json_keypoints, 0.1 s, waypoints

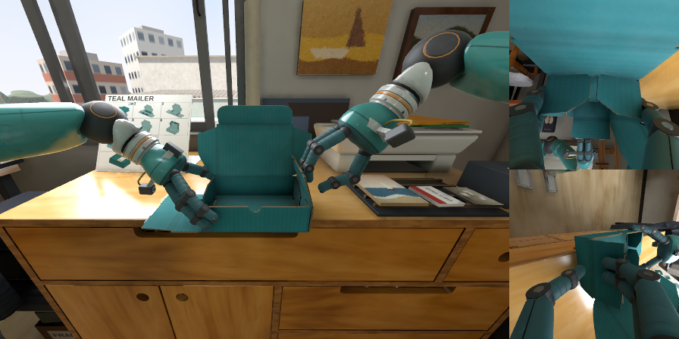R 491 -116 88, 0 61 -79, 0 79 61, 23, tips 0 -21 146, 12 19 146, -12 19 146. L 513 81 35, 0 -77 -64, 100 -1 1, 119, tips 0 66 146, 12 -70 148, -12 -71 147. Base. Head 0 23. Camera 200 0 230, 92 0 -39, 0 -100 0
{"right": {"points": [491.8, -188.6, 183.0, 491.4, -132.7, 74.7, 491.3, -98.5, 100.9], "thumb": [0.0, -21.1, 145.5], "index": [11.5, 19.3, 146.3], "middle": [-11.5, 18.8, 146.4]}, "left": {"points": [513.2, 173.8, 112.0, 582.7, 80.9, 35.8, 443.3, 81.9, 34.9], "thumb": [0.0, 65.9, 146.2], "index": [11.5, -70.1, 147.6], "middle": [-11.5, -71.3, 146.7]}, "base": [0.0, 0.0, 0.000], "head": [0.000, 0.401]}

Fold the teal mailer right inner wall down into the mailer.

{"right": {"points": [491.8, -167.4, 178.5, 491.4, -119.6, 66.2, 491.3, -82.9, 90.5], "thumb": [0.0, -21.4, 145.6], "index": [11.5, 19.8, 146.8], "middle": [-11.5, 20.1, 146.9]}, "left": {"points": [512.3, 173.4, 109.3, 574.5, 81.1, 32.3, 449.2, 82.4, 31.5], "thumb": [0.0, 30.1, 149.1], "index": [11.5, -41.8, 152.8], "middle": [-11.5, -43.6, 153.3]}, "base": [0.3, -0.2, 0.000], "head": [-0.002, 0.398]}
